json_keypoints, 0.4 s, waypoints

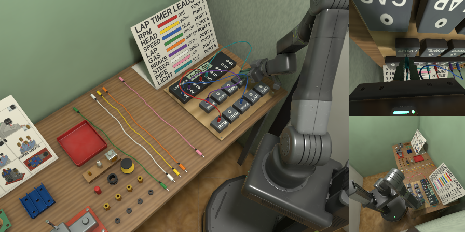R 353 -371 72, 69 -13 -71, 18 98 0, 11. Base. Camera 235 557 1042, 24 -50 -83, -89 -45 1
{"arm": {"points": [269.9, -356.2, 157.6, 350.2, -386.6, 72.4, 355.7, -355.9, 72.3]}, "base": [0.0, 0.0, 0.000]}

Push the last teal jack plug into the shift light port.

{"arm": {"points": [269.1, -355.9, 146.5, 350.4, -380.9, 61.3, 354.0, -361.1, 61.2]}, "base": [0.0, 0.2, 0.000]}
